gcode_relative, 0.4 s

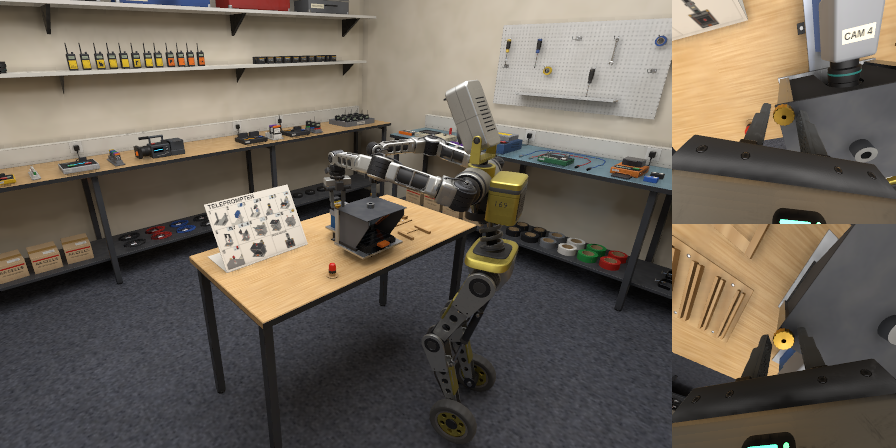R 521 -33 236, 0 -1 -100, -50 87 0, 37. L 588 178 235, -1 0 -100, -67 -74 1, 37. Base. Camera -322 1621 874, 49 -77 -39, -84 -53 -1

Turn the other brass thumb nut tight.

T1 G91 G1 X-0.1 Y-0.3 Z0.0 A0.1 B-0.1 C-14.9 S4.3
T2 G91 G1 X-0.1 Y0.1 Z0.0 A-0.4 B-0.3 C-16.3 S0.0
